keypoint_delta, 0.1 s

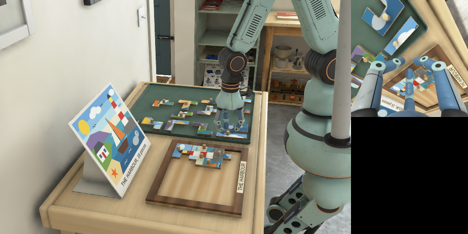R 176 657 1121, -1 100 -1, 6 -1 -100, 22, tips 0 -19 146, 17 9 147, -16 9 147. Base. Camera 729, 0 48 88, 100 1 0

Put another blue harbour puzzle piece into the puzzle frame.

R525501546501499503502499503t500500500i500500500m500501500 B500500500
